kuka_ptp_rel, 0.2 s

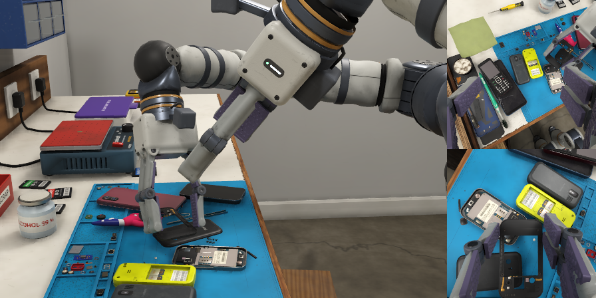R joints 122 17 98 66 113 82 -65, 514 16 64, -10 48 -87, 91 39 11, 56. L joints 145 60 101 110 103 80 33, 469 186 224, 51 -36 -78, -43 -89 14, 100. Torso joints 331. Camera 498 662 374, -8 -95 -31, -100 8 0

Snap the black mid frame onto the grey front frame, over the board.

R: PTP_REL {A1 0.02, A2 -4.27, A3 0.63, A4 -4.89, A5 1.88, A6 7.53, A7 -14.25}
R: GRIP(41.0)
